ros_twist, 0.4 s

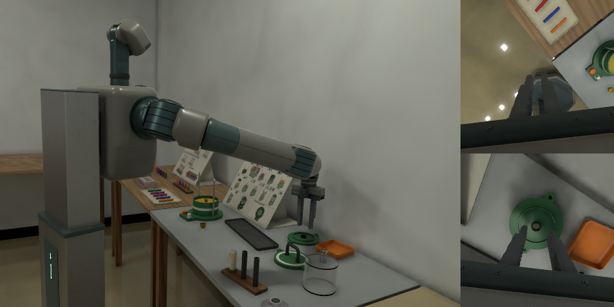R 705 -341 827, 0 0 -100, 9 -100 0, 40. L 392 436 1077, 0 0 -100, 67 -74 0, 16. Base. Camera -546 -1138 1348, 70 70 -16, 71 -70 4

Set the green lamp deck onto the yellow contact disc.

right_twist: {linear: {x: 0.000, y: 0.001, z: -0.011}, angular: {x: 0.00, y: 0.00, z: 0.00}}
right_gripper: {position: 0.040}
left_twist: {linear: {x: 0.000, y: 0.000, z: 0.000}, angular: {x: 0.00, y: 0.00, z: 0.00}}
left_gripper: {position: 0.016}
cmd_vel: {linear: {x: 0.000, y: 0.000}, angular: {z: 0.000}}
